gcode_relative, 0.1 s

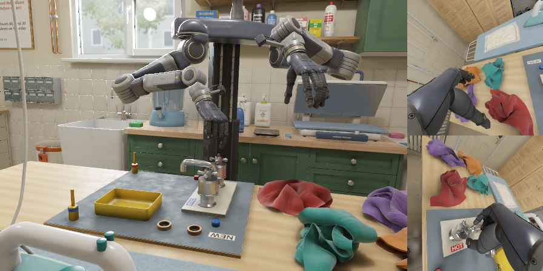R 383 -198 162, 0 0 -100, 94 34 0, 22, tips 15 21 125, 15 73 126, 7 43 74, -10 40 66, -22 39 59. L 546 -16 309, 0 0 -100, -100 0 0, 96, tips 15 12 123, 21 -106 124, 4 -106 125, -13 -107 122, -28 -104 102. Base. Camera 1223 -492 352, -94 28 -18, 28 96 3

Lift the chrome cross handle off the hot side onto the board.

T1 G91 G1 X3.0 Y1.6 Z-1.5 A0.1 B0.2 C-1.5 S21.7
